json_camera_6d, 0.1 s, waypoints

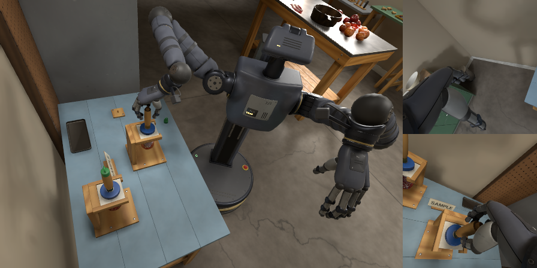R -206 -71 863, -19 63 76, -97 -2 -23, 33, tips 15 23 124, 24 71 125, 6 71 125, -10 40 66, -22 39 59. L 304 143 569, -19 62 76, 16 -74 65, 96, tips 15 12 123, 21 -106 124, 4 -106 125, -13 -107 122, -28 -104 102. Base. Camera 915, 19 -62 -76
{"right": {"position": [-0.206, -0.071, 0.863], "rotation": [0.126, 0.779, -0.614, -0.974, -0.020, -0.225], "gripper": 0.033, "thumb": [0.015, 0.023, 0.124], "index": [0.024, 0.071, 0.125], "middle": [0.006, 0.071, 0.125], "ring": [-0.010, 0.040, 0.066], "little": [-0.022, 0.039, 0.059]}, "left": {"position": [0.304, 0.143, 0.569], "rotation": [-0.970, -0.240, -0.040, 0.157, -0.744, 0.650], "gripper": 0.096, "thumb": [0.015, 0.012, 0.123], "index": [0.021, -0.106, 0.124], "middle": [0.004, -0.106, 0.125], "ring": [-0.013, -0.107, 0.122], "little": [-0.028, -0.104, 0.102]}, "base": [0.000, 0.000, 0.000]}

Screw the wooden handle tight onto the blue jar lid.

{"right": {"position": [-0.206, -0.072, 0.863], "rotation": [0.118, 0.782, -0.613, -0.976, -0.021, -0.215], "gripper": 0.028, "thumb": [0.015, 0.027, 0.124], "index": [0.024, 0.067, 0.125], "middle": [0.006, 0.067, 0.125], "ring": [-0.010, 0.040, 0.066], "little": [-0.021, 0.039, 0.058]}, "left": {"position": [0.304, 0.144, 0.569], "rotation": [-0.970, -0.241, -0.040, 0.158, -0.744, 0.650], "gripper": 0.096, "thumb": [0.015, 0.012, 0.123], "index": [0.021, -0.106, 0.124], "middle": [0.004, -0.106, 0.125], "ring": [-0.013, -0.107, 0.122], "little": [-0.028, -0.104, 0.102]}, "base": [0.000, 0.000, 0.001]}
